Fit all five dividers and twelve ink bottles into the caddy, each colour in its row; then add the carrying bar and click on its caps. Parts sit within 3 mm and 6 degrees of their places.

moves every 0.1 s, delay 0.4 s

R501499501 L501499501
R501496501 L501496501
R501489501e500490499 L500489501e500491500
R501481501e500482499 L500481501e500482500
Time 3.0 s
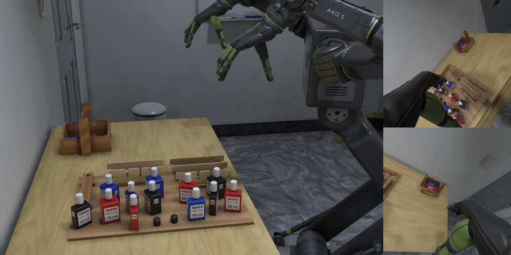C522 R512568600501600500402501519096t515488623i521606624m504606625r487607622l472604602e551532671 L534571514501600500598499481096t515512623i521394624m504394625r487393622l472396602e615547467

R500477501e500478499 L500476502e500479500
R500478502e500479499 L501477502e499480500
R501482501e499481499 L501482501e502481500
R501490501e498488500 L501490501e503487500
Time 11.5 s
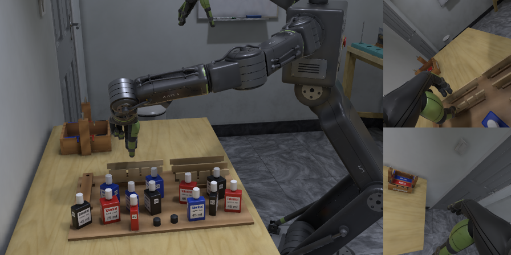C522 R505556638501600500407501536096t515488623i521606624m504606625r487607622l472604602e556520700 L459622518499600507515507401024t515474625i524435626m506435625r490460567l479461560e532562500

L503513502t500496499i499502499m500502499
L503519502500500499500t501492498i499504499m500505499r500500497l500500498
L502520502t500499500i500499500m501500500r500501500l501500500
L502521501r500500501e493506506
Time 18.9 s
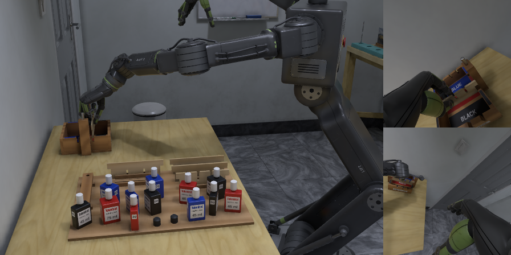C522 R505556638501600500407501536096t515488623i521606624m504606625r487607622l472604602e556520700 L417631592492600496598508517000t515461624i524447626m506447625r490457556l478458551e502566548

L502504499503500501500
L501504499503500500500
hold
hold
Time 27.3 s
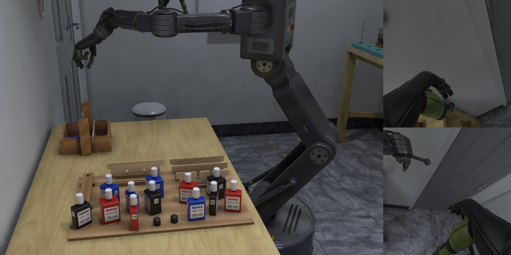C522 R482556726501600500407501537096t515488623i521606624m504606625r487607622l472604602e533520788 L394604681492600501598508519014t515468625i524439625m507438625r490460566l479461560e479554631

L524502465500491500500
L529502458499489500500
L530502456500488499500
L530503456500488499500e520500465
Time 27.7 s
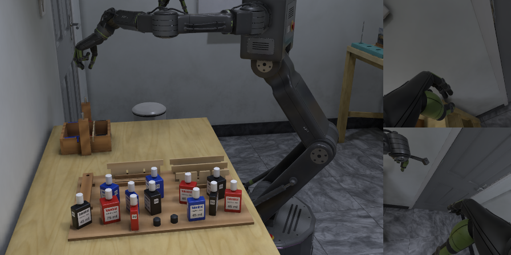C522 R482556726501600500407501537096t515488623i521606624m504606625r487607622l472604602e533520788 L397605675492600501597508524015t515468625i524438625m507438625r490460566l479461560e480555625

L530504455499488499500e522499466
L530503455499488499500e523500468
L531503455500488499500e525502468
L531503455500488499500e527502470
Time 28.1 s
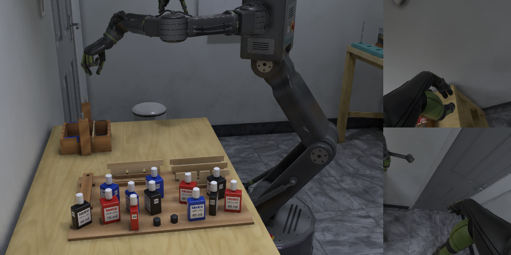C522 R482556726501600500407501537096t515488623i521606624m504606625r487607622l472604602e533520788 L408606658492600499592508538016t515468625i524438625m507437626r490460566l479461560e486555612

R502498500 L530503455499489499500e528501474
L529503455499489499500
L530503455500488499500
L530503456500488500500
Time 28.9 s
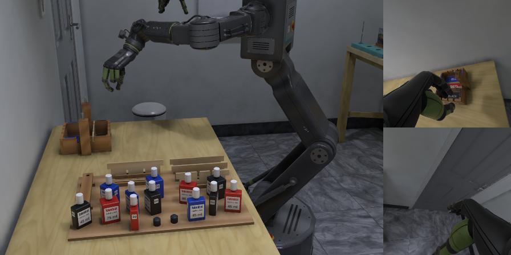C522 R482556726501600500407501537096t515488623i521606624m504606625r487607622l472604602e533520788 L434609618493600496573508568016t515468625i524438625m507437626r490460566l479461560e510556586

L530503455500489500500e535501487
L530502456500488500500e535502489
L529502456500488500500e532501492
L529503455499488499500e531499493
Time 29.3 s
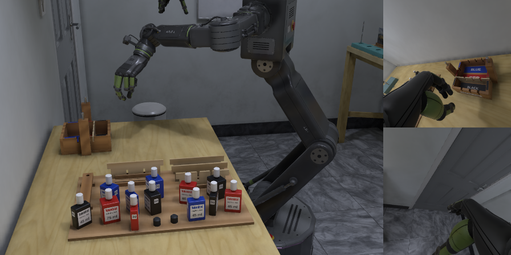C522 R482556726501600500407501537096t515488623i521606624m504606625r487607622l472604602e533520788 L447611598495600494560508580016t515468625i524438625m507437626r490460566l479461560e526555578

L530503455499488499500e530499495
L530502456500488500500e530500496
L530502455500488500500e528500498
L530503455500489499500e524500499
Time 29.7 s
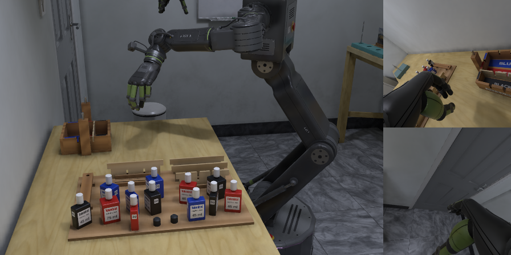C522 R482556726501600500407501537096t515488623i521606624m504606625r487607622l472604602e533520788 L459613578496600494545507589016t515468625i524438625m507437626r490460566l479461560e541556574

L530503455499489499500e522500500
L529502456499488500500
L529502456500488500500
L530502456500488500500
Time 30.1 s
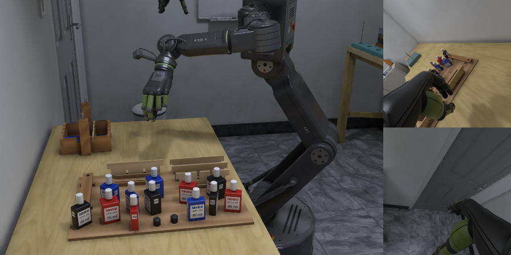C522 R482556726501600500407501537096t515488623i521606624m504606625r487607622l472604602e533520788 L472614558498600493528507596016t515468625i524438625m507437626r490460566l479461560e554555572

L530503455500488500500
L529503455499488500500e506502500
L528502458499488500500e502503499
L526503462500488500500e498505500
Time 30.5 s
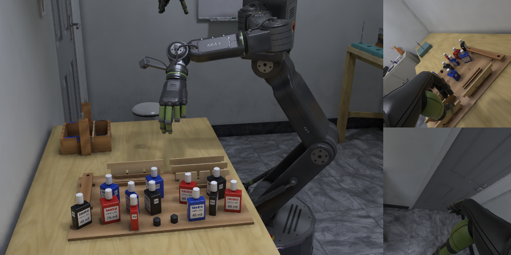C522 R482556726501600500407501537096t515488623i521606624m504606625r487607622l472604602e533520788 L487616536500600493509507599016t515468625i524438625m507437626r490460566l479461560e565555573

L518511473500491499500
L509517487499495500500
L504511495499498500500
hold
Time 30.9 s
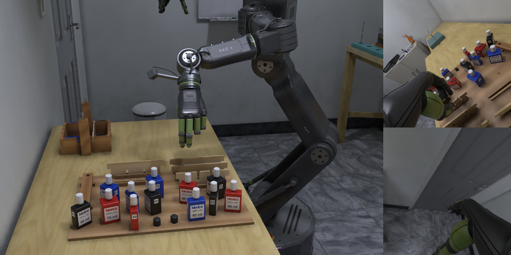C522 R482556726501600500407501537096t515488623i521606624m504606625r487607622l472604602e533520788 L497618519502600493492507599016t515468625i524438625m507437626r490460566l479461560e567555573

hold
L500498502
hold
hold
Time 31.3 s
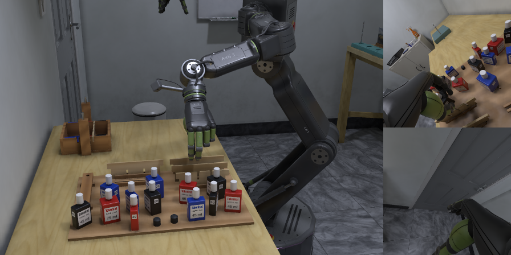C522 R482556726501600500407501537096t515488623i521606624m504606625r487607622l472604602e533520788 L501623513502600493486507599016t515468625i524438625m507437626r490460566l479461560e565557573

L500499501
L499500502
hold
hold
hold
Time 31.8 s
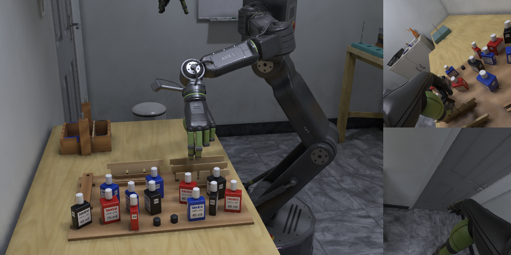C522 R482556726501600500407501537096t515488623i521606624m504606625r487607622l472604602e533520788 L501623513503600493486507599016t515468625i524438625m507437626r490460566l479461560e565557573

L500509502500499501500
L500520503
L500525502500500501500
L500526501
L500525501
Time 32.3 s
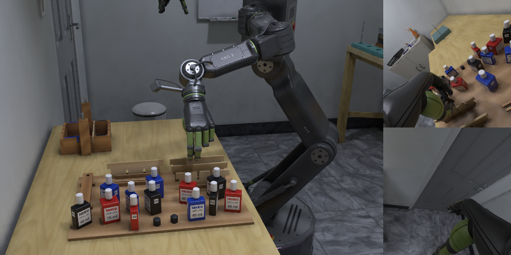C522 R482556726501600500407501537096t515488623i521606624m504606625r487607622l472604602e533520788 L501624513502600493486507599016t515468625i524438625m507437626r490460566l479461560e564558573

L500521502
L501511501
hold
hold
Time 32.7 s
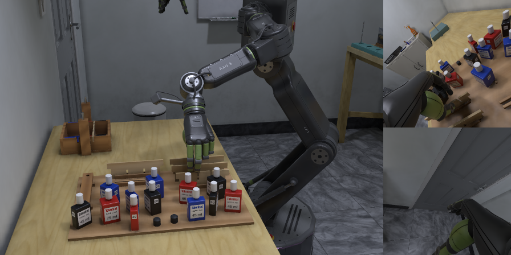C522 R482556726501600500407501537096t515488623i521606624m504606625r487607622l472604602e533520788 L501636514501600493485507599016t515468625i524438625m507437626r490460566l479461560e561560573

hold
hold
hold
L501499501t500496499i500502499m500502499
L502500501t501491498i499504499m500504499r500500498l500500498
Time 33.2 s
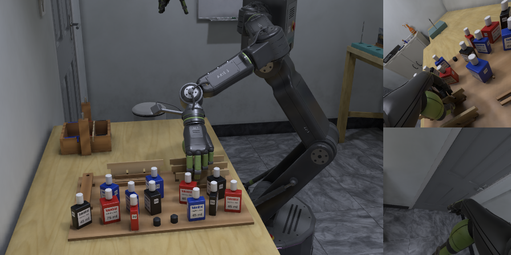C522 R482556726501600500407501537096t515488623i521606624m504606625r487607622l472604602e533520788 L501640514501600493485507599016t515468625i524438625m507437626r490460566l479461560e560561573

Lt500494500i500505500m500505500r500500501l501500500
Lr500500501
Lt499499501i500503501m500504501l500500501
Lt500497500i500505500m500505500
Lt500495500i500505500m500505500
Lt500498499i500502499m500501499
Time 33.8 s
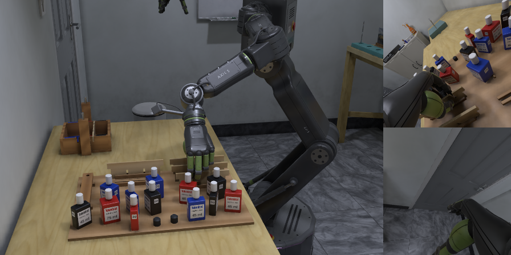C522 R482556726501600500407501537096t515488623i521606624m504606625r487607622l472604602e533520788 L501641514501600493485507599005t515462624i524443625m507442625r490460566l479461559e560561573

Lt501494498i499502499m499502499r500500499l501500499
Lt501489496i498504498m499504497r500500497l501500497
Lt501488496i498505498m499505497
L501496501r500500497
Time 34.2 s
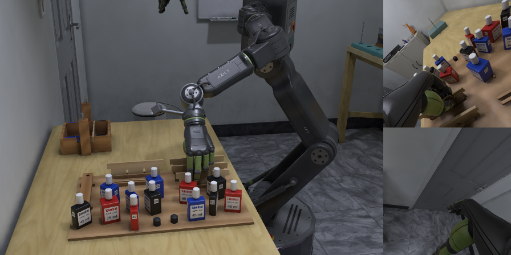C522 R482556726501600500407501537096t515488623i521606624m504606625r487607622l472604602e533520788 L501640514501600493485507599001t515462625i524446626m507445626r490460566l478461560e560561573

L500483501i499506498m500506498r500500497l501500497
L499468502
L495457506500505500500r500500497e514494501
L491454510500510500500r500500497l500500498e514493501
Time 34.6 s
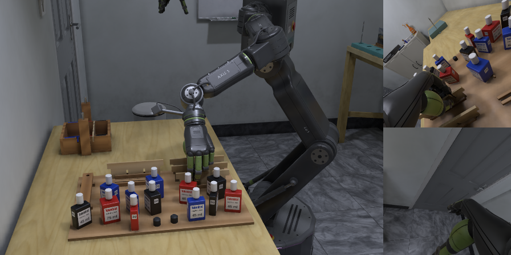C522 R482556726501600500407501537096t515488623i521606624m504606625r487607622l472604602e533520788 L501640514501600493485507599000t515460624i523445625m506445625r490460563l479461557e560561573

L485464515500513500500
L478477520500515500500
L470485527500515500500r500499498l500499498
L463488533500515499500
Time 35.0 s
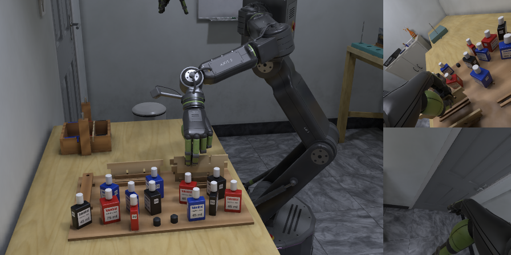C522 R482556726501600500407501537096t515488623i521606624m504606625r487607622l472604602e533520788 L499626515501600493490507599000t515460624i523446625m506446626r490460560l480461554e564558573

L461489535500515499500
L460489535500515500500r499499499l500499499
L461489535500515500500e479503498
L461488536500515500500
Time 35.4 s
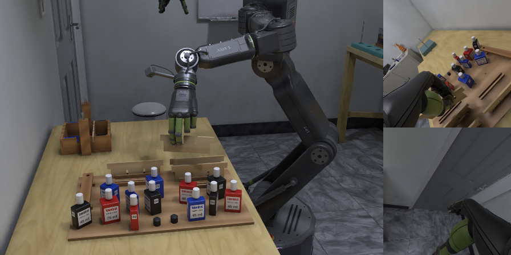C522 R482556726501600500407501537096t515488623i521606624m504606625r487607622l472604602e533520788 L486616527500600493515507599000t515460624i523446625m506446626r491460558l479460552e564555573

L461488535500515500500r500498499l500499500
L461489536499515500500
L462489536499515500500
L461488536500516500500
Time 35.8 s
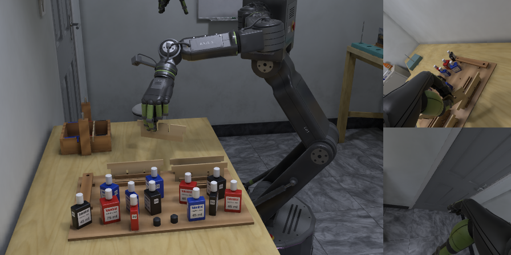C522 R482556726501600500407501537096t515488623i521606624m504606625r487607622l472604602e533520788 L470613540499600493534507594000t515460624i523446625m506446626r490459557l478459551e557555572

L461488535500515501500
L462488535500515501500
L462488535500515500500
L462488535500515500500
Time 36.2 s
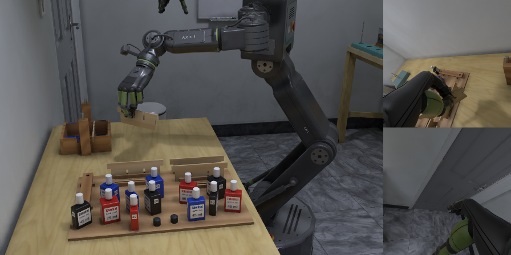C522 R482556726501600500407501537096t515488623i521606624m504606625r487607622l472604602e533520788 L450608557498600493558507581000t515460624i523446625m506446626r490457556l478458551e543555573

L462488535499515500500
L462488535499515500500
L462489535500515501500
L464489534500515501500
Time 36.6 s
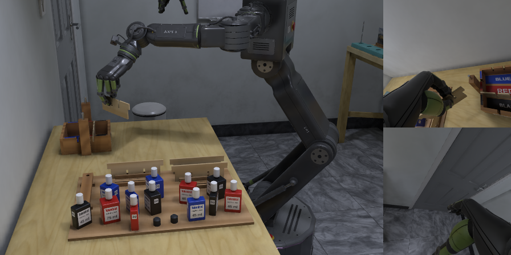C522 R482556726501600500407501537096t515488623i521606624m504606625r487607622l472604602e533520788 L435604571497600494573507568000t515460624i523446625m506446626r490457556l478458551e532555576

L471493528499516501500e475498514
Re499498499 L477499522499517501500e482497512
L479514519499516501500
L480529519499514501500
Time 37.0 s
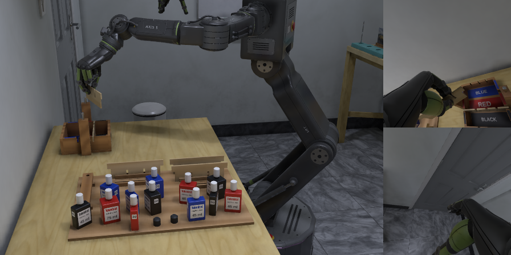C522 R482556726501600500407501537096t515488623i521606624m504606625r487607622l472604602e533520788 L415600588496600494588507547000t515460624i523446625m506446626r490457556l478458551e514556584

L488537512500511500500
L497536504500507500500
L501530500500503501500
L502523501
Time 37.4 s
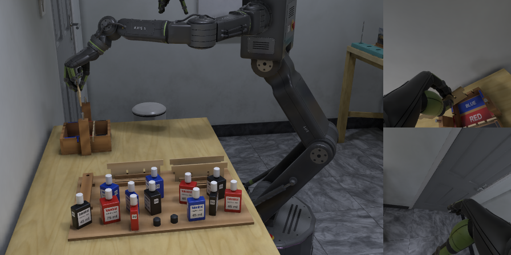C522 R482556726501600500407501537096t515488623i521606624m504606625r487607622l472604602e533520788 L406604596494600494596507527000t515460624i523446625m506446626r490457556l478458551e508555588

L502513501
hold
hold
hold
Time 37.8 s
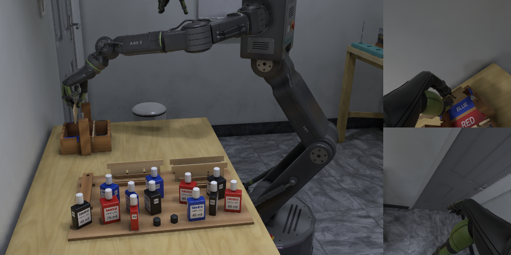C522 R482556726501600500407501537096t515488623i521606624m504606625r487607622l472604602e533520788 L403619598494600495598507518000t515460624i523446625m506446626r490457556l478458551e505559590

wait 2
L503498500
L503497500
hold
L502498501
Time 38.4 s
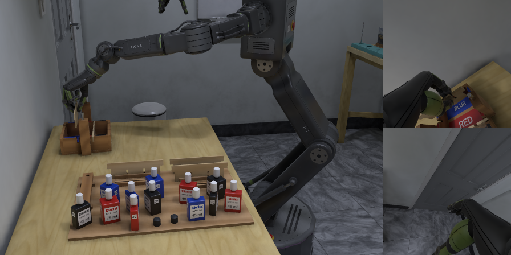C522 R482556726501600500407501537096t515488623i521606624m504606625r487607622l472604602e533520788 L403621598493600495598507518000t515460624i523446625m506446626r490457556l478458551e505560591

hold
hold
L502499501
L502502501499501500500
L502504501
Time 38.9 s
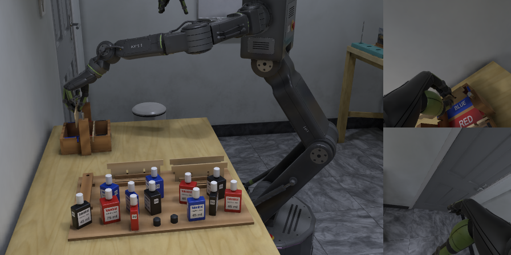C522 R482556726501600500407501537096t515488623i521606624m504606625r487607622l472604602e533520788 L404621597493600495598507518000t515460624i523446625m506446626r490457556l478458551e505560590

L502504502499500500500
L503503502498500500500
L503503502
L503504501499501500500
L503504501
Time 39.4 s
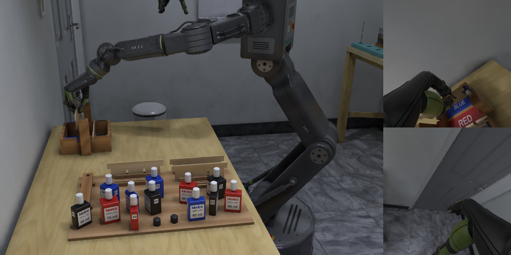C522 R482556726501600500407501537096t515488623i521606624m504606625r487607622l472604602e533520788 L404623598493600494598507518000t515460624i523446625m506446626r490457556l478458551e505560590

L502504501499500500500
L502504502498500500500
L502503502
hold
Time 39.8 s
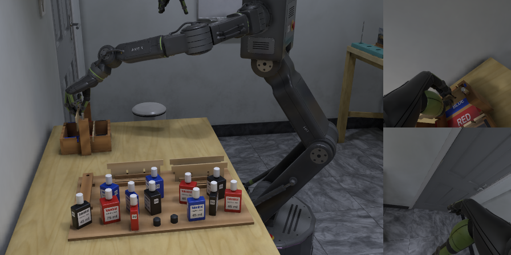C522 R482556726501600500407501537096t515488623i521606624m504606625r487607622l472604602e533520788 L405625598494599492598508516000t515460624i523446625m506446626r490457556l478458551e505561590

hold
hold
L502498500
L502499500
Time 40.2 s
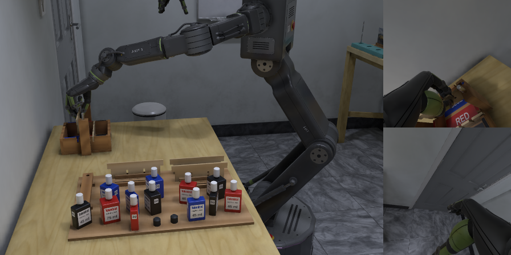C522 R482556726501600500407501537096t515488623i521606624m504606625r487607622l472604602e533520788 L405627598494599490598508516000t515460624i523446625m506446626r490457556l478458551e505561591

L502500500500500499500
L502501500
L501501501
L501500502
L501500503
L501502503
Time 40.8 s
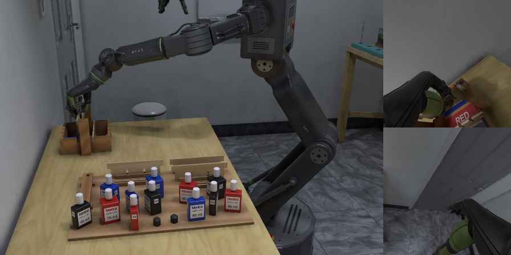C522 R482556726501600500407501537096t515488623i521606624m504606625r487607622l472604602e533520788 L405628598495599490598507516000t515460624i523446625m506446626r490457556l478458551e505561591

L501504501
L502504499503500501500
L502503498506500501500
L502502498
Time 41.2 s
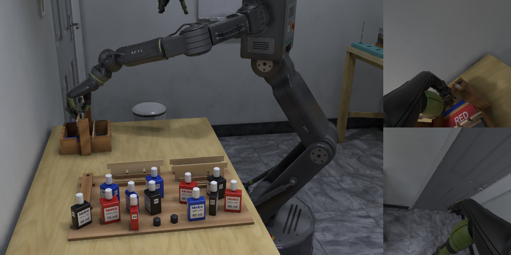C522 R482556726501600500407501537096t515488623i521606624m504606625r487607622l472604602e533520788 L405629598495599490598507516000t515460624i523446625m506446626r490457556l478458551e504562591

L502502499501500501500
L502503501e498499501
L501504501e496498503
L500502500e497500503
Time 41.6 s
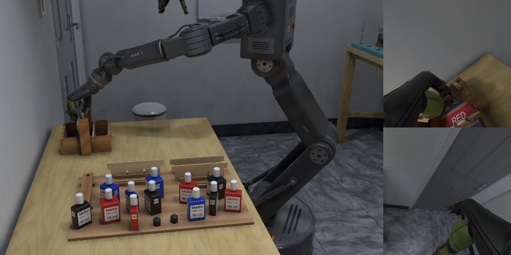C522 R482556726501600500407501537096t515488623i521606624m504606625r487607622l472604602e533520788 L405631598494600495598507517000t515460624i523446625m506446626r490457556l478458551e504562591

L499501500
L499502500
L501503500
L502502501
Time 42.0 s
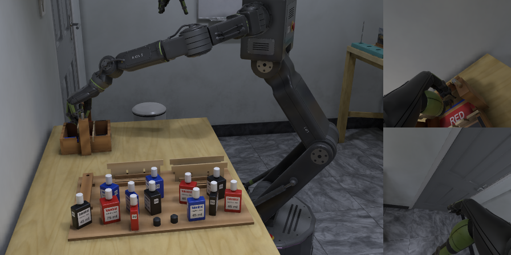C522 R482556726501600500407501537096t515488623i521606624m504606625r487607622l472604602e533520788 L405633598493600496598507517000t515460624i523446625m506446626r490457556l478458551e504562592

hold
hold
Lt500489496i499505499m499506497
L501499501
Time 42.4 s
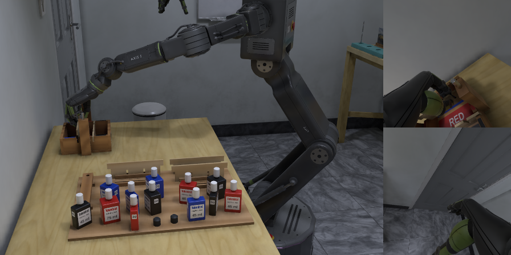C522 R482556726501600500407501537096t515488623i521606624m504606625r487607622l472604602e533520788 L404635598493600496598507517000t515460624i523446625m506446626r490457556l478458551e503563592

L501500501
L502502500500500501500
L502503500
L502504500
L502504500
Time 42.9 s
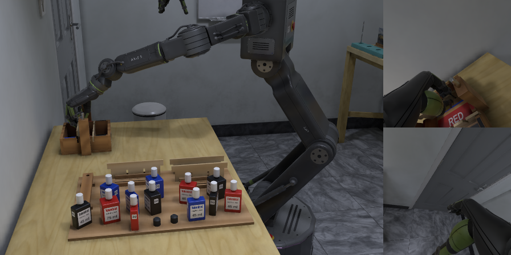C522 R482556726501600500407501537096t515488623i521606624m504606625r487607622l472604602e533520788 L404635598493600496598507517000t515460624i523446626m506446626r490457556l478458551e503563592

L501504500
L502505499
L502505500
L501504500500500500500
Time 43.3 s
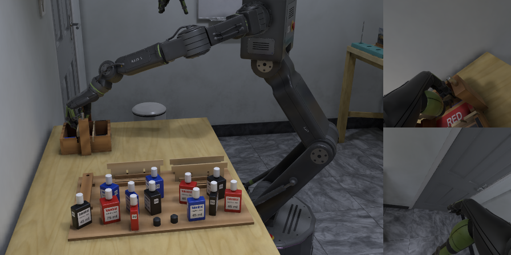C522 R482556726501600500407501537096t515488623i521606624m504606625r487607622l472604602e533520788 L404637598493600496598508516000t515460624i523446626m506446625r490457556l478458551e503563593

L501504500
L502503500
hold
L501498501
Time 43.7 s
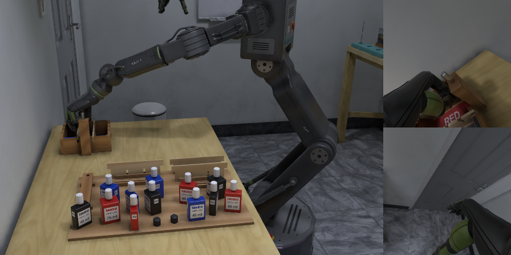C522 R482556726501600500407501537096t515488623i521606624m504606625r487607622l472604602e533520788 L404640598493600496598508517000t515460624i523446626m506446625r490457556l478458551e502565593

hold
hold
hold
hold
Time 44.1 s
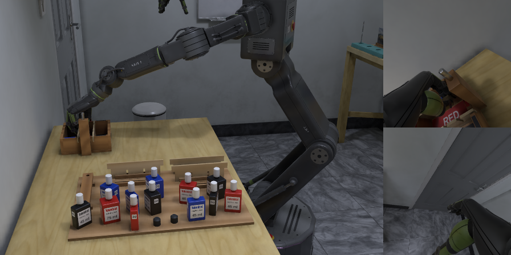C522 R482556726501600500407501537096t515488623i521606624m504606625r487607622l472604602e533520788 L404641598493600496598508516000t515460624i523446626m506446625r490457556l478458551e502565594

hold
Lt500494498i500503499m500503499
Lt500499500i500501500m500501500
Lt500502500i500498500m500498500
Lt500504500i500496500m500496500
L502499501t500506499i500489500m500493499r500501502l500501501
Lt501506500i500493500r500502504l501502503
Lt501503500i500497499m500497500r500501503l501503504
Lr500501506l501501505
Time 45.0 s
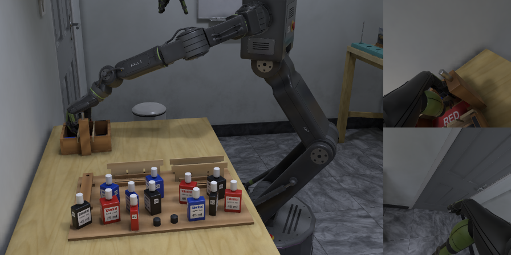C522 R482556726501600500407501537096t515488623i521606624m504606625r487607622l472604602e533520788 L404641598493600496598508516004t514463624i524444626m506444626r490457556l478458551e502565594

L502491501r500501505l500501504
L502478501
L503463500500498500500m501500500r500500502l500500502
L505453499500494500500r500500502l500500502
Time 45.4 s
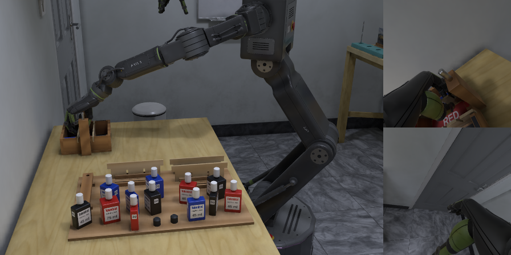C522 R482556726501600500407501537096t515488623i521606624m504606625r487607622l472604602e533520788 L404641598493600496598508516014t515468624i524438626m506439625r490459559l479461554e502565594

L512453495501490500500t500501500i500499500m500499500
L521464489501488500500m500499500
L528476484500486500500
L531488482500484499500
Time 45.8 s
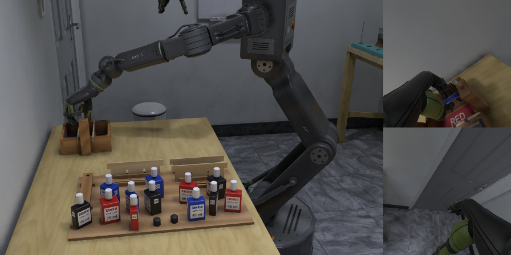C522 R482556726501600500407501537096t515488623i521606624m504606625r487607622l472604602e533520788 L405630597493600496598508519014t515467624i524439625m506439625r490460564l478461558e504562591

L534496480501483499500
L540501477501484499500
L544501474500485500500
L546500473500485500500
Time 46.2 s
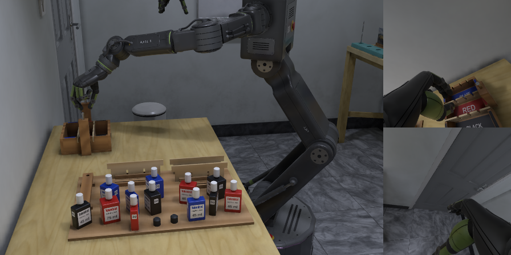C522 R482556726501600500407501537096t515488623i521606624m504606625r487607622l472604602e533520788 L416616591494600495591508541015t515468624i524438625m506438625r490460566l478461559e515557583

L546500473501484499500e533496487
L545500473501484499500e533497490
L545501474500485500500e533497492
L545501473500485500500e533496494
